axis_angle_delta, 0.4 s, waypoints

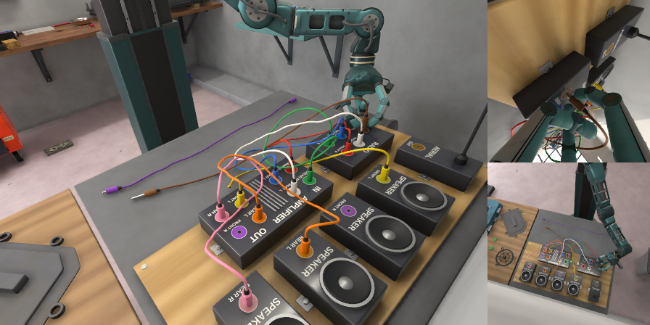R 567 229 66, 52 -60 -61, 38 -47 79, 28, tips 0 30 106, 16 9 151, -16 9 151. Base. Camera 851 -366 436, -63 48 -61, 65 76 -8

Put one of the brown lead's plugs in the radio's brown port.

position: 0.1 0.0 0.7; rotation: -0.86 0.51 0.01 0.4; gripper: 2.7; thumb: 0.0 0.0 0.1; index: -0.1 -0.1 0.2; middle: 0.1 -0.1 0.1
base: 0.0 0.0 0.0
